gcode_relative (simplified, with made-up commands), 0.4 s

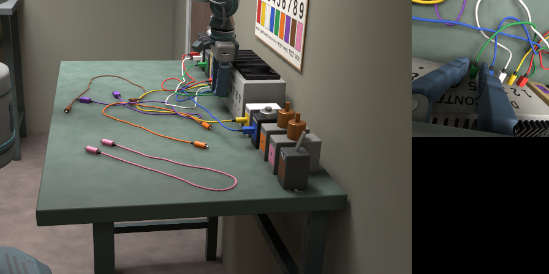R 681 -340 54, 3 13 -99, 25 96 14, 24. Base. Camera -40 -1741 520, 41 84 -36, 90 -43 4

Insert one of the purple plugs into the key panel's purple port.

G91 G1 X-44.0 Y19.8 Z31.3 A0.0 B-0.2 C8.5 S24.0
